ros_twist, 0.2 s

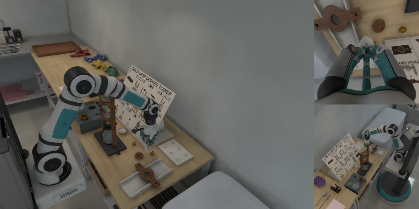R 573 -9 155, 1 0 -100, 87 49 1, 8, tips 0 -13 147, 13 -4 146, 7 9 147, -7 9 148, -11 -4 147. Base. Camera 35 -762 1012, 51 67 -54, 82 -57 6

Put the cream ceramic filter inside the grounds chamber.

twist: {linear: {x: -0.005, y: 0.001, z: 0.109}, angular: {x: 0.00, y: 0.00, z: 0.00}}
gripper: {position: 0.000}
thumb: {thumb_x: 0.000, thumb_y: 0.000, thumb_z: 0.000}
index: {index_x: 0.000, index_y: 0.000, index_z: 0.000}
middle: {middle_x: 0.000, middle_y: 0.000, middle_z: 0.000}
ring: {ring_x: 0.000, ring_y: 0.000, ring_z: 0.000}
little: {little_x: 0.000, little_y: 0.000, little_z: 0.000}
cmd_vel: {linear: {x: 0.000, y: 0.000}, angular: {z: 0.00}}
